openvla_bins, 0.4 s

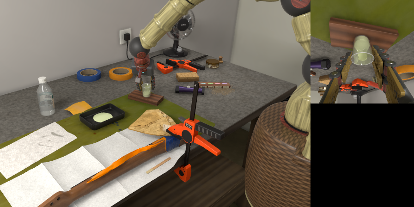R -40 -83 1437, 8 48 87, -98 -11 14, 43. Camera 1604, 2 -88 -47

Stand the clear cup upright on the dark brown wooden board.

128 128 127 128 128 128 132
